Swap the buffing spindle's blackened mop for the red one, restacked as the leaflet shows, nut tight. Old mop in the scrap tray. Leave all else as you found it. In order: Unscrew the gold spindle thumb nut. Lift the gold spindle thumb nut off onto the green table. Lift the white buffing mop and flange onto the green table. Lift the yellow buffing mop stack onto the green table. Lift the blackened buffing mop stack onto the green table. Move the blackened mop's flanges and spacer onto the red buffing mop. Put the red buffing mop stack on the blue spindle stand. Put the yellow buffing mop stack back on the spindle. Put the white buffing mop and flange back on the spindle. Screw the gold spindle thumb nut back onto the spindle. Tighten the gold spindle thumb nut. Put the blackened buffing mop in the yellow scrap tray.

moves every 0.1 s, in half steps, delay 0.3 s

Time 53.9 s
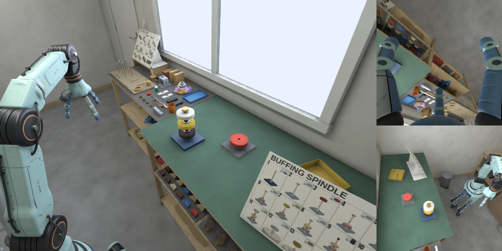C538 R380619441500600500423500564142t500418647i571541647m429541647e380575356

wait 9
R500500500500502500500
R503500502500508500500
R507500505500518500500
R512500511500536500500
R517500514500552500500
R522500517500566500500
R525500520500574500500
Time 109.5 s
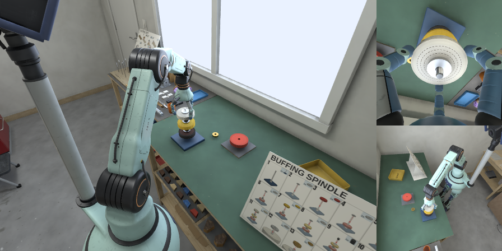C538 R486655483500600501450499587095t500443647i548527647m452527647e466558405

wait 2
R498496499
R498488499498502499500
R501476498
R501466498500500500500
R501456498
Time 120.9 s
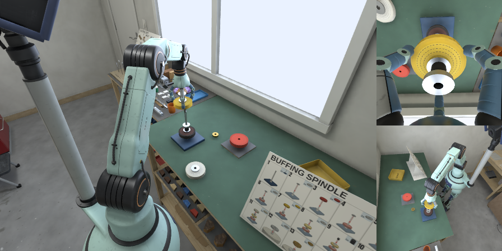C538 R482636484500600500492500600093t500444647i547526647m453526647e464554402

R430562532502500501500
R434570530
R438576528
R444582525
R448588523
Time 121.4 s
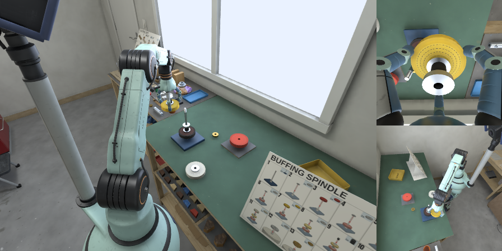C538 R463647493500600500493500600093t500444647i547526647m453526647e457560409

R455590520
R462592517
R469592513
R476590510
R485582507
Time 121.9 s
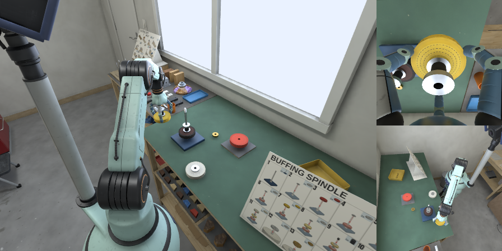C538 R449671499500600500493500600093t500444647i547526647m453526647e450572419

R493572503
R497558501
R498544499
R500528500
R501516498
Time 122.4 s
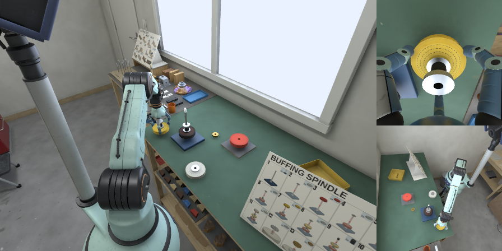C538 R444693501500600500492500600093t500444647i547526647m453526647e448585427

R501506498
R500502500
Rm524489497
hold
hold
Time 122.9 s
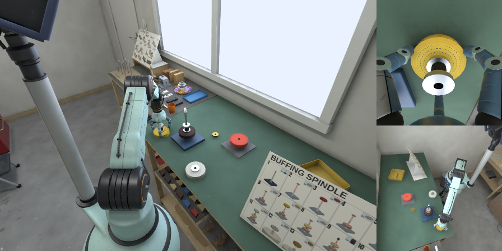C538 R444699501500600500492500600093t500444647i547526647m453526647e448589428

R500502500500502500500t500507500i488495499m512494499
R500500500500504500500t500499500i500500501m500499500
R500500500500504500500t500498500i502501500m498501500
R500500500500504500500t500496500i503502500m497502500
R500498500500504500500t500491500i509506500m491506500
R500496500500504500500t500493500
R500492500i505504500
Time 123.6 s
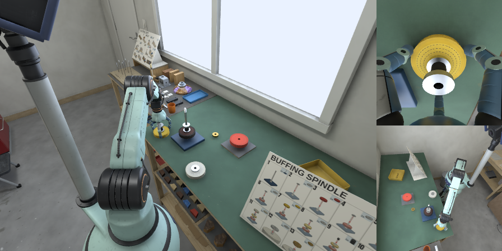C538 R444699501500600500494500600097t500442647i549527647m451527647e447589428

R500488500500498500500m498501500
R500480500500496500500
R500476500500494500500
R500480500
R500486500500496500500m501500500
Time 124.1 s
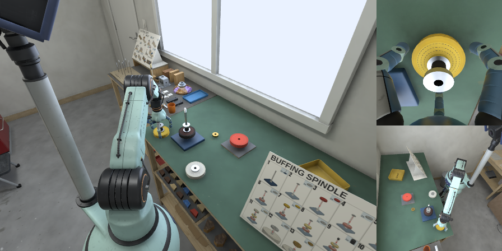C538 R444697501500600500496500600115t500434647i557532647m443533647e447588428

R500492500
hold
R500500500
hold
R500498500t500506500i496498500m505497500
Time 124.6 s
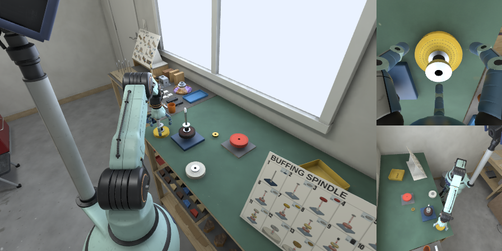C538 R444693501500600500492500600115t500434647i557533647m443533647e447585427

R500490500t500512500i491495500m510494500
R501476498502498501500i491495500m510494500
R504454498504498501500t500507500i491495500m510494500
R508434496507496500500t500504500i491495500m510494500
R514420490509496501500t500504500i490495499m510494497
R522412486511494502500t500505499i490494495m510494492
R531410480511494502500t500507500i490494491m512493487
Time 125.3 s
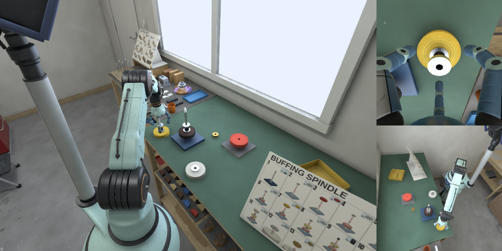C538 R444687501500600502491498600092t500446647i547527647m454526647e448581425

R539414475512494501500t500511493i489493487m510494489
R548420469512494501500t500512491i490494491m510495494
R555426465511494502500t500512488i491495495m505497498
R562432462511492502500t500511491i498499498m505497499
R564440459512492501500t500508495i496498499m503498500
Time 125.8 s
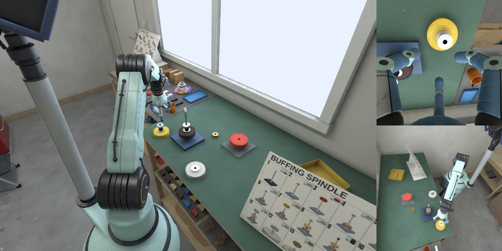C538 R451664497498599512486487598058t500456645i531518638m472516635e452562412

R568450457511494502500t500506499
R572456455511494502500t500505500
R576466453511494502500t500495502i497498498m504498498
R576476453511494502500t500501499i489494494m511494493
R563492461506496502500t500503499i500500501m499500500
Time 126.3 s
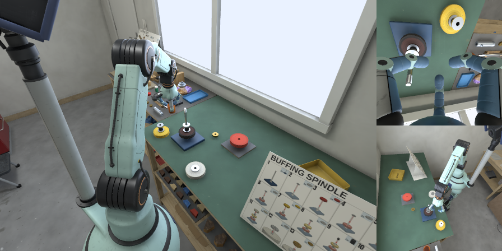C538 R468647487495597524480476595036t500473633i522513633m479512633e459548395

R549502471504498501500
R528510483t500502500i505503503
R512512493
R504506498500500500500
hold
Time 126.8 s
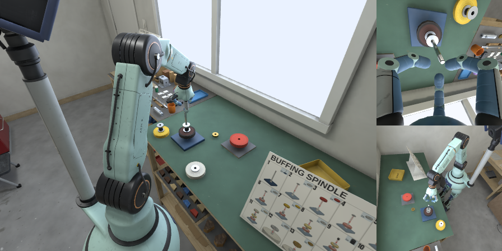C538 R486642476492595531477468592028t500476632i519511632m482510631e465542384

R500500500
hold
Ri493496502m508496502
Ri509505505m492505505
Ri515509506m485509506
Ri516509505m484509505
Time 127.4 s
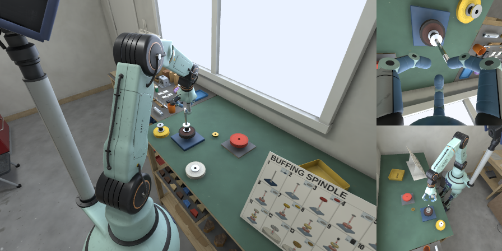C538 R488643475492594532477467592032t500476633i521512633m479512632e466542384

Ri516509504m484509504
Ri512507503m488507503
Ri510506503m490506503
Ri507504502m493504502
Ri506504502m494504502
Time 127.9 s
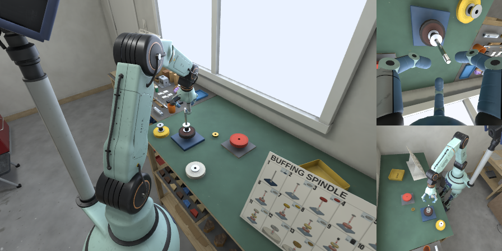C538 R488643475492594532477467592054t500476633i535521640m465520640e466542384

Ri506503502m494504502
Ri506503502m495503502
Ri506503502m495503502
Ri506503501m494503501
R500502500i506504501m494503501
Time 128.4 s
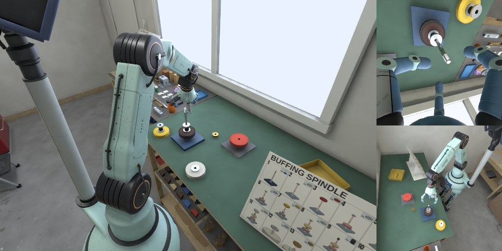C538 R488643475492594532477467592074t500476633i548528644m452528644e466542384

R500510500i506504501m494503501
R500520500i505503500m494503501
R498538499m496503500
R499554497
R500568500
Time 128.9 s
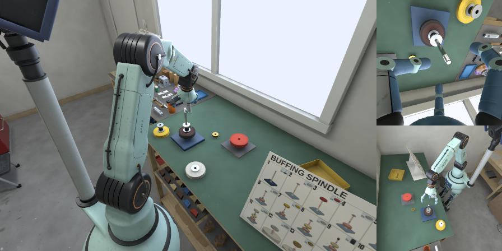C538 R488644475492594532477467592089t500476633i558534647m443533646e466543384

R500576500
R500578500
R501576498
R499576497
R498574499
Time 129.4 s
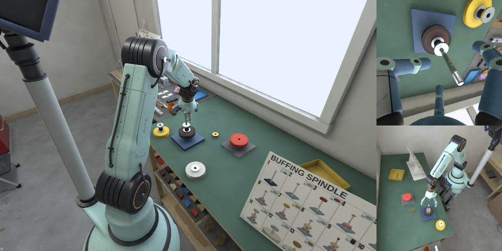C538 R488659475491595531477467592094t500476633i561535646m439536646e469547391

R500570500
R500566500
R500554500
R498542499
R499526502
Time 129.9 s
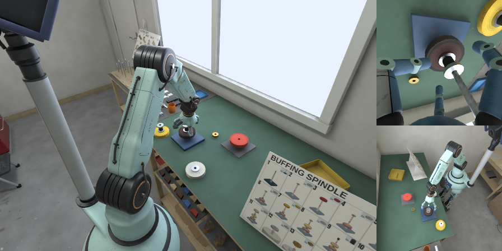C538 R488680475491595532477467592094t500476633i561535646m439536646e473556401

R498512506
R498504506
R499500504
hold
hold
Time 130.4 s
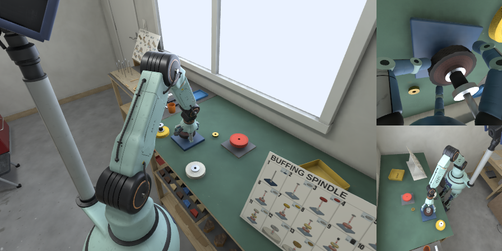C538 R487690475492594532477467592094t500476633i561535646m439536646e474562406

Ri491495500m509494500
Ri487493501m513492501
Ri488493501m512493501
Ri487492500m514492500
Ri483491500m518491500
hold
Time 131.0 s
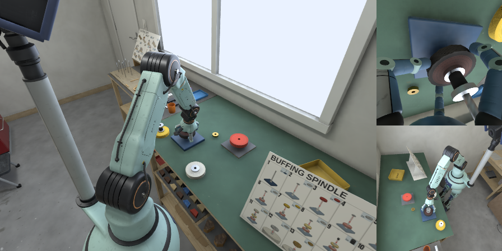C538 R487690476492594532477467592085t500476633i555532647m445532646e474562406

Ri484494500m517493500
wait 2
R499496497
R499490497
R499478497
R499466497
R499456497
R501448498
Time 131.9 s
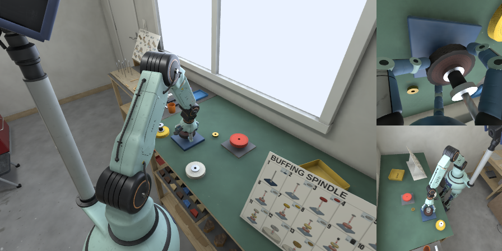C538 R487689476492594532477467592083t500475633i554529647m446529647e474561406

R501438498
R499432497
R499430497
R501432498
R501432498
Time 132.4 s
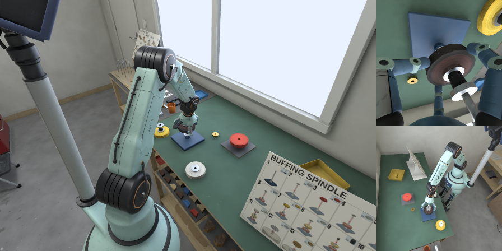C538 R487677476492595532477467592083t500475633i554529647m446529647e472555400

R499432497
R498432499
R501432498
R501432498
R502436497
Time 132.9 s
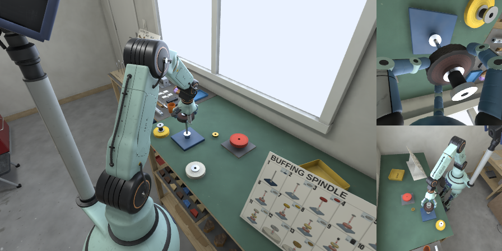C538 R487659476492595532477467592083t500475633i554529647m446529647e468547391

R509446487500512500500
R517458475500524500500
R522478464500532500500
R527498460500534500500
R527512460500534500500
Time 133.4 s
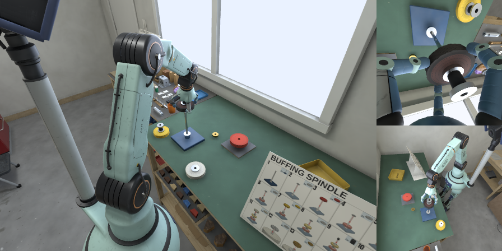C538 R488642475493595532480467592083t500474633i554528647m446528647e465542383

R526518462500534500500
R523524467498534499500
R520528470498534499500
R518530474500534500500
R517532475500532500500
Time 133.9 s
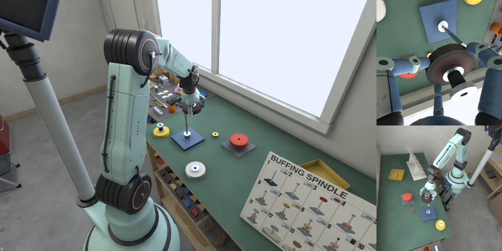C538 R495641465503594533509467594083t500474633i554528647m446528647e464538376

R516534477500534500500
R514534480500534500500
R512536482498534499500
R510538482498534499500
R509538487500534500500
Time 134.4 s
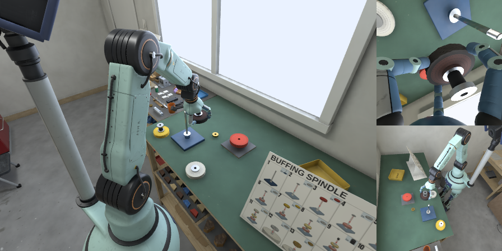C538 R501650457513595530538468586083t500474633i554528647m446528647e464538376

R509536487500534500500
R509538487500534500500
R506540487500534500500
R505542489500534500500
R506540492500534500500
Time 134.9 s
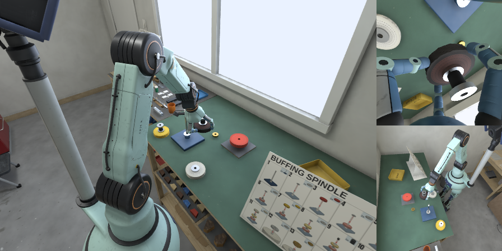C538 R504660453521595524564468570083t500474633i554528647m446528647e466541381

R505540493500534500500
R505542493500534500500
R505544493500534500500
R505546493498534499500
R503548495498534499500
